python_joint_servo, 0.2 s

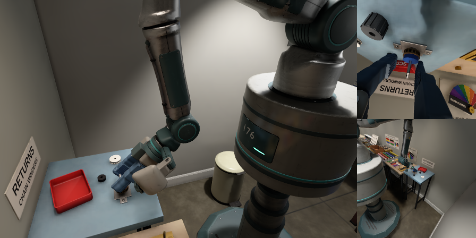R joints 10 67 126 -4 -61 4, 555 -74 44, 74 -6 -67, 14 99 7, 45. Torso joints 247. Base. Camera 580 373 496, -36 -80 -49, -92 40 3
arm.servo_j([0.173, 1.165, 2.200, -0.078, -1.058, 0.067])
arm.gripper.move(0.045)
torso.move(0.247)
base.move(0.000, 0.000, 0.000)

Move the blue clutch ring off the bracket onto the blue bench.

arm.servo_j([0.173, 1.165, 2.200, -0.079, -1.057, 0.067])
arm.gripper.move(0.026)
